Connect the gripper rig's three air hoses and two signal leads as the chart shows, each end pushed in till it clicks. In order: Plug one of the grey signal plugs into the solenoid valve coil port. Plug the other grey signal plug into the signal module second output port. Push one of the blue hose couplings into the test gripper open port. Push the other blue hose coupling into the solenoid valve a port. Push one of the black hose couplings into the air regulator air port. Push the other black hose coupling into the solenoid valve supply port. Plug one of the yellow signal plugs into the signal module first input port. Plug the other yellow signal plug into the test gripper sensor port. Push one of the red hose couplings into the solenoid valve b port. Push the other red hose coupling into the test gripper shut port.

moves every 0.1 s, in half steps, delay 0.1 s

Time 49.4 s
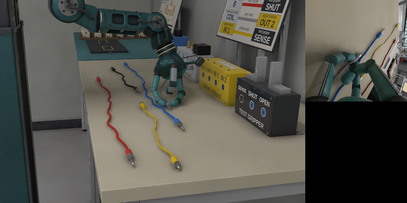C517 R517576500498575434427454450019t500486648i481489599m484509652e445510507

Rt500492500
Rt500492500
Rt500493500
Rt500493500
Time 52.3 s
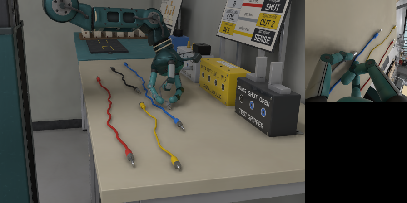C517 R515574498501575434429454447022t500483646i481489599m483510653e441510506

R499512498
R499508498
R502508499
hold
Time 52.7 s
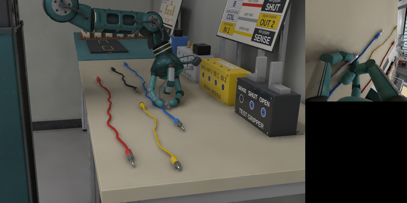C517 R515576497501575434429454446022t500483645i481489599m484509652e441509506

hold
R502508499
hold
hold
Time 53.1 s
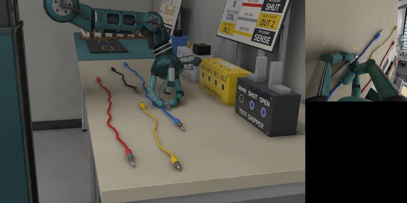C517 R515576497501575434430453447022t500483645i481489599m484509652e441510506

hold
hold
hold
R502504506
R502502511
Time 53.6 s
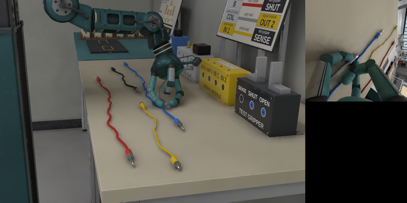C517 R515576497501575434430453446022t500483645i481489599m484509652e441510506

R503504508
R499504503
R498504501
hold
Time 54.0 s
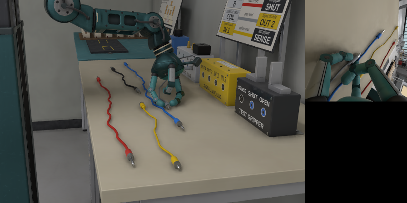C517 R515576499501575434429454446022t500483645i481489599m484509652e442510506

hold
hold
Rt500506503m499500501
Rt500507502m510494495
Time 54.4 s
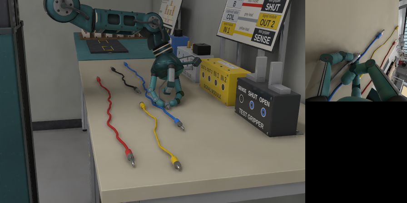C517 R515576499501575434429454446021t500483645i481489599m485509652e442510506

Rt500508501
Rt500511498
Rt500512496
hold
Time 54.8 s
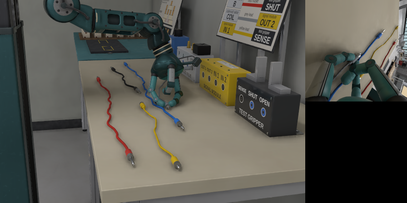C517 R515576499501575434429454446017t500488648i481489599m486508652e442510506

Rm510494495
Rt500508496
Rm511494494
hold
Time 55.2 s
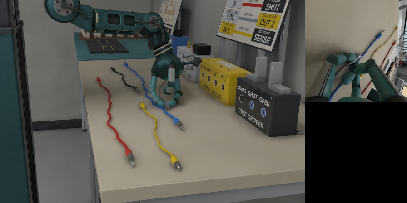C517 R516576499501575434429454446016t500490648i481489599m486508652e442510506

hold
Rt500492501m497502500
Rm495503501
Rt500492501m493504501
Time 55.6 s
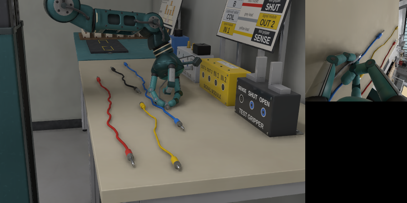C517 R516576499501575434429454446017t500489649i481489599m485509652e442510506

Rt500492500m493504502
Rm493504502
Rt500492500m495503503
hold
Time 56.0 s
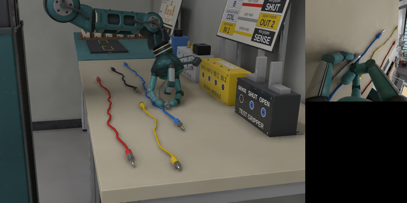C517 R515576499502575434429454446023t500483647i481489599m482510652e442510506

hold
hold
R498502501
R498500504
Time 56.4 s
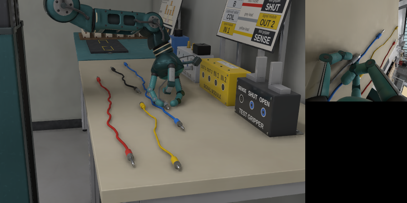C517 R515576499502575434429454446025t500480646i481489599m482510652e442510506

R498502504
R498506501
Rt500504499m505497498
Rt500506497m507496497
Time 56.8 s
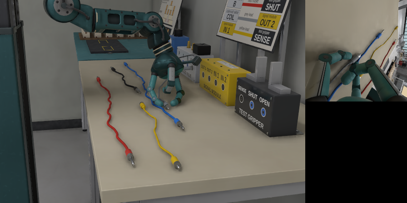C517 R515576499502575434429454446027t500479646i481489599m481511653e442510506

Rt500508497m509495497
Rt500503498m507496498
Rt500510499m505497500
R500500500t500506503m509495495
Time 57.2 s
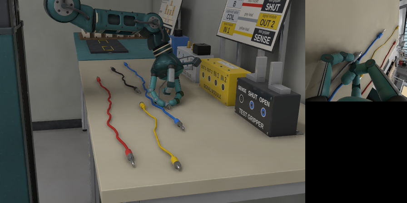C517 R515577499501575434429454446018t500485644i481489599m487507651e442510506

Rt500504504m509494495
Rm510494494
Rt500503500m510494494
Rt500504498
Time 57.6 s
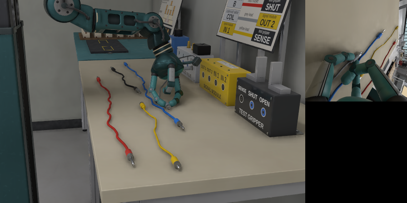C517 R515576500501575434429454446017t500486649i481489599m488507651e442510506

hold
hold
hold
hold
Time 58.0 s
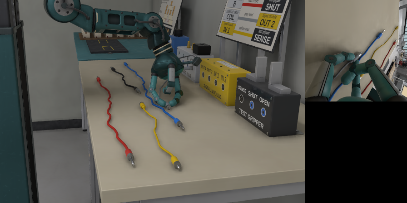C517 R515576499501575434429454446017t500486649i481489599m488507651e442510506

Rt500492500m495503500
Rm495503499
hold
Rt500492500m494503501
Rm498501502
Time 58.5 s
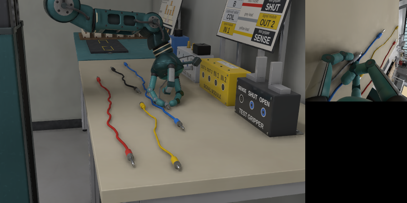C517 R515576499501575434429454446022t500483646i481489599m484509650e442510506

Rt500493500
Rt500494499m502499501
Rt500496499m502499501
R500504500t500499500m503498501
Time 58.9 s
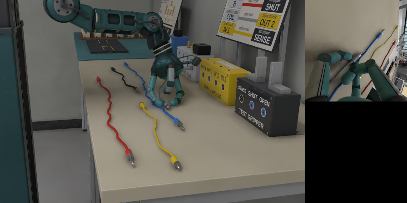C517 R515576499501575434429454446026t500479644i481489599m482510652e442510506

Rt500504501m502499501
Rt500507501m500500501
Rt500507502m498501500
R501500497t500503502m495503500
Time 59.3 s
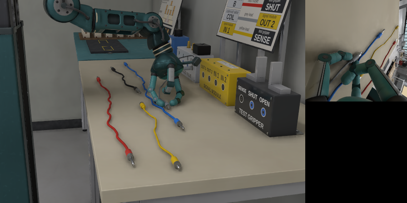C517 R515576499501575434429454446021t500481645i481489599m486508652e442510506

R501480490t500497502m495503499
R500462486t500495502m495503499
R500468500500502500500t500497500m499501500
R499486520498504501500t500500499m501499501
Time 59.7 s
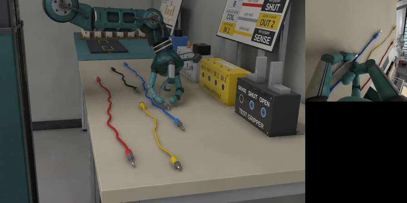C517 R515572498501575434429454446025t500482647i481489599m481511651e440509505

R499494534497504499500
R497496540500506500500t500501499
R498498537500506500500t500501499
R500498529500504500500
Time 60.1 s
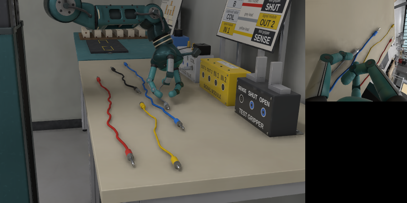C517 R515570504499575434427454449024t500482646i481489599m482510652e443510506

R499498517
hold
hold
hold
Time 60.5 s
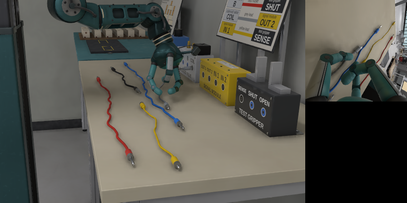C517 R514570508498575434427454450023t500483645i481489599m482510652e445510506

hold
R500504488500502500500
R497508473500504500500
R496510464500504500500
R495512463
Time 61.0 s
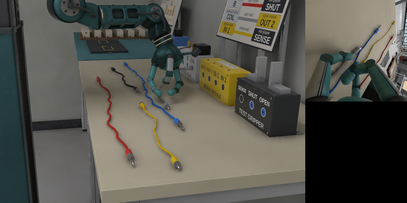C517 R514571505497575434426454451023t500483645i481489599m482510652e444510506

R498516471500502500500
R500522481
R501520490
R499516496
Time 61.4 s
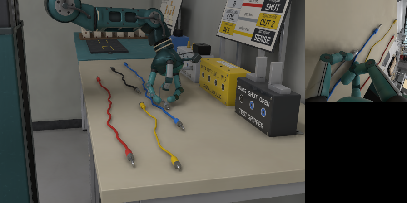C517 R514574499496575434425454453023t500483645i481489599m482510652e442510506

R502510499
R502510499m500500501
hold
hold
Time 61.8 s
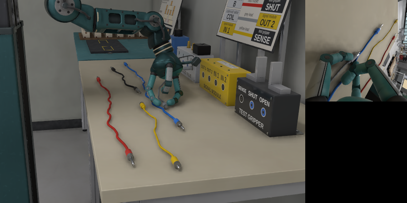C517 R513576498495575434425453453022t500483645i481489599m483510651e443510506

hold
hold
hold
hold
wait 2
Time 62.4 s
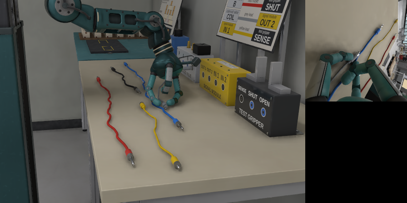C517 R513576498495575434425453453022t500483645i481489599m484509651e443510506

hold
R503506505
R502502513
R503506512
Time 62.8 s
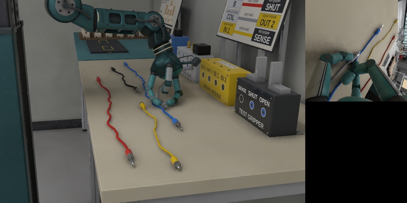C517 R513576499495575434426453453021t500483645i481489599m485509651e443510506

R502508506
R501508504
hold
hold
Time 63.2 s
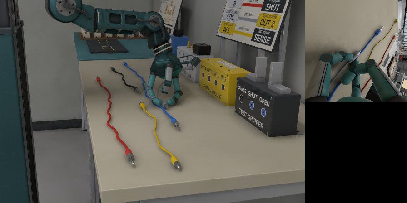C517 R513576500495574433425453453020t500483645i481489599m486508651e443510506

hold
Rt500506503m508495497
Rt500507502
Rt500508500m508495497
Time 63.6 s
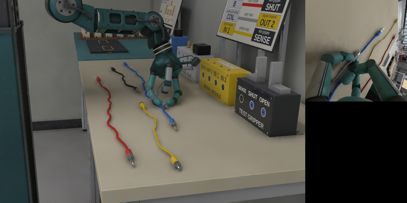C517 R513576500495575433425453453017t500485647i481489599m488507650e443510506

Rt500512497m509495496
Rt500513495
hold
Rm510494495
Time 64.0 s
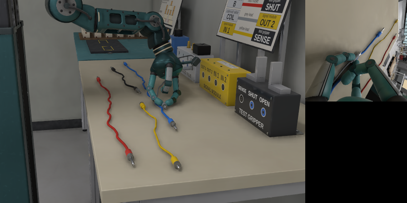C517 R513576500496575434425453453015t500488649i481489599m488507651e443510506

hold
hold
hold
R501500502
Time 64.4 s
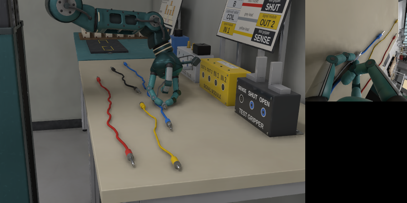C517 R513576500496575434425453453015t500488649i481489599m488507651e443510506

R501492502
R500480500
R500468500500498500500
R499462503500488500500
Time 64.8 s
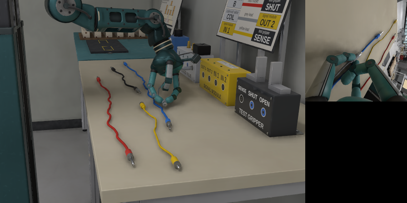C517 R513573500496575434425454452015t500489649i481489599m487507651e443510506

R503460508499474498500
R506458517499462498500
R511456528500456500500
R513462535500452500500
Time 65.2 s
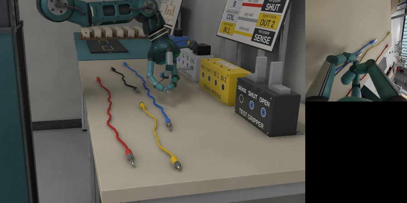C517 R515564503511575434437454437015t500489649i481489599m487507651e438509503

R517472537500452500500
R518482538500452500500
R517490541500452500500
R516496542498452501500
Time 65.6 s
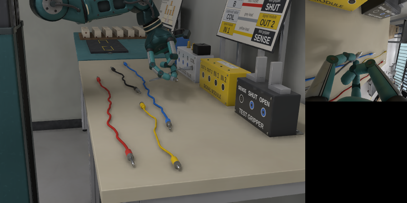C517 R519558512534575443463454419015t500489649i481489599m487507651e434508501

R516500542499452503500
R516502542501452502500
R513504542501452502500
R509506539499452503500
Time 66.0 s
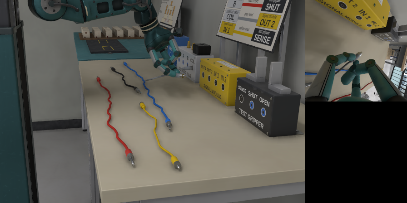C517 R523558522551575458495454412015t500489649i481489599m487507651e434508500

R507508536499450503500
R505508533502452503500
R500510529503452505500
R500510522502452506500
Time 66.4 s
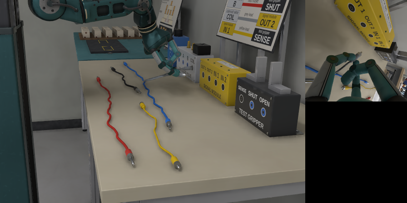C517 R524560530561576479528454416015t500489649i481489599m487507651e433508501

R500512514500456507500
R505520508501474504500
R510528505
R510524501
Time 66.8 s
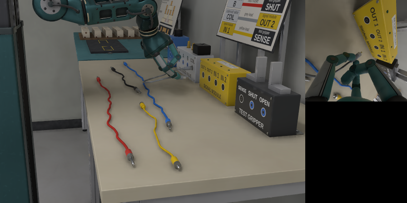C517 R525564533561579495550456425015t500489649i481489599m487507651e434509504

R506512501
R502504499
hold
hold
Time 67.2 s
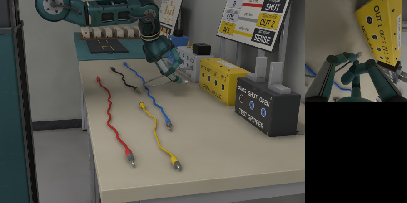C517 R526566533562579495550456425015t500489649i481489599m487507651e436509504

hold
R500500500500498500500
hold
hold
R503500501501496497500
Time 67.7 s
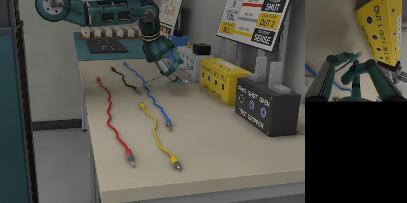C517 R526566533562579495550456425015t500489649i481489599m487507651e436509504

R507500503500492493500
R511500502501488490500
R513500501501486487500
R513500501501486487500
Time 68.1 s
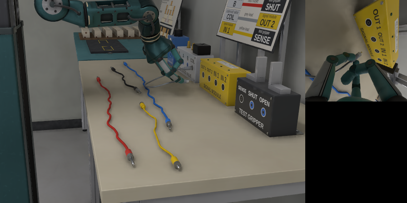C517 R527566534565576499552454428015t500489649i481489599m487507651e435509505

R513500501501484487500
R514500503502484484500
R516500502502484484500
R516500502502484484500
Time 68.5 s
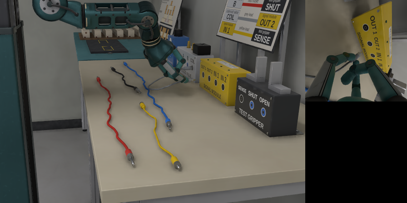C517 R531566534572569508555449434015t500489649i481489599m487507651e434509505

R516498502502482484500
R516500502502482484500
R517500501502484484500
R518500502501490490500
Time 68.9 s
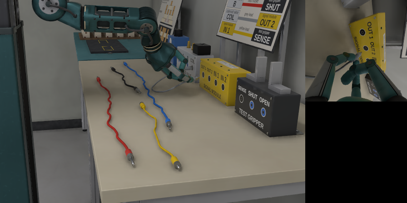C517 R534566535578560519557444440015t500489649i481489599m487507651e435509506

R519500504
R515500505
R512500504
R511500502
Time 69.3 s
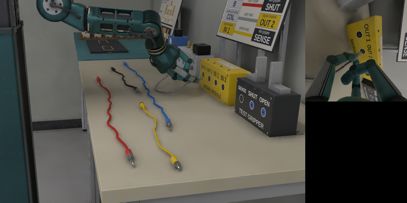C517 R538566536580556522557441443015t500489649i481489599m487507651e438509507

R508500502
R507500500
R508500502
R508500502
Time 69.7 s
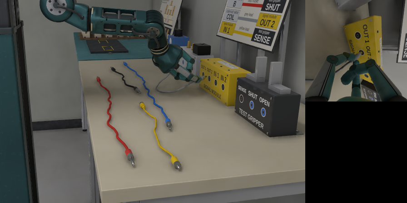C517 R540566536580556522557441443015t500489649i481489599m487507651e440509507

R506500501
hold
R500500500
hold
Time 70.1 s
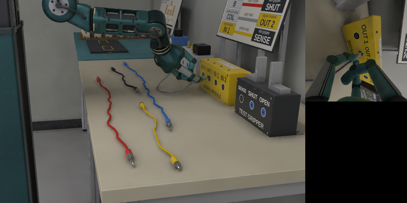C517 R541566537580556522557441443015t500489649i481489599m487507651e441510507

hold
R507500503500502500500
R510500505500504500500
R516498506502506499500
R519498507
